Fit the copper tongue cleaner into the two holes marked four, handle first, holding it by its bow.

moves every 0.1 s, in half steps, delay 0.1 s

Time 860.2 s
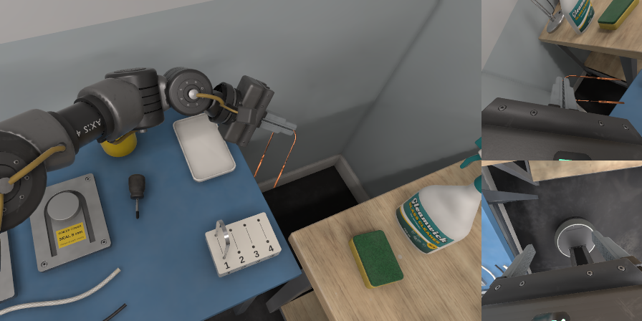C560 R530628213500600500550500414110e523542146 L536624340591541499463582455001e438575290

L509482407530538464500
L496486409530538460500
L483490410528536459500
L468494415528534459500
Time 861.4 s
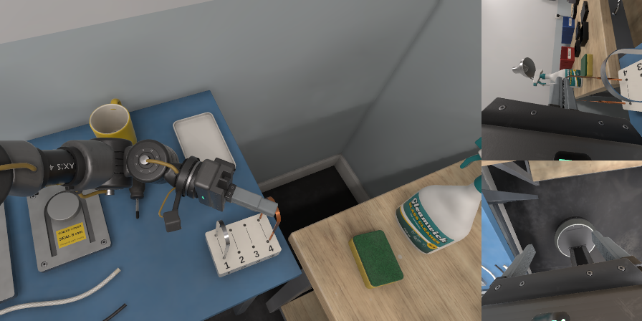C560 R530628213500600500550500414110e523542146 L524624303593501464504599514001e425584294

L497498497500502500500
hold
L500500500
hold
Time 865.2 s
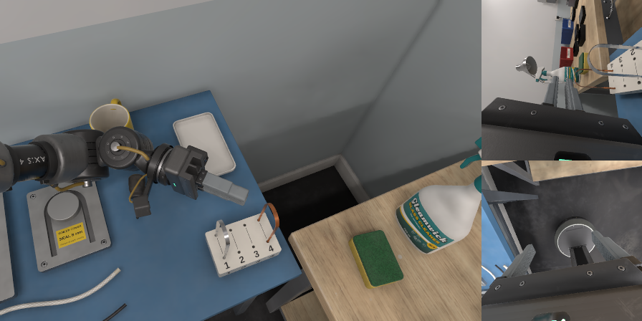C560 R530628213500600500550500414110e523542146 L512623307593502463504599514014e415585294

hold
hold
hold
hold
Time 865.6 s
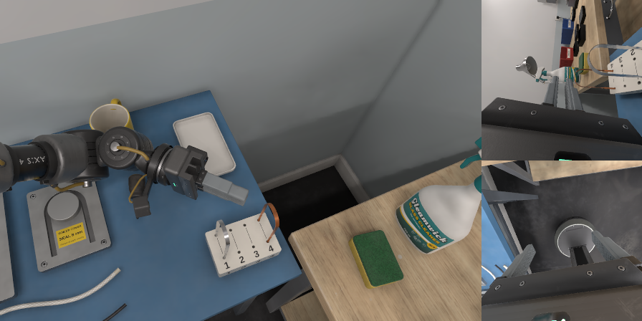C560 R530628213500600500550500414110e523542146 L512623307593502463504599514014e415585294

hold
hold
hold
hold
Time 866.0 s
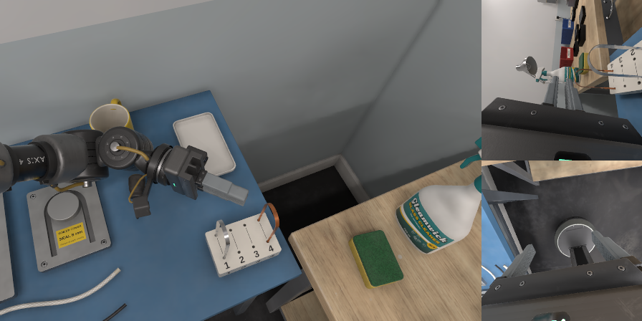C560 R530628213500600500550500414110e523542146 L512623307593502463504599514014e415585294

done
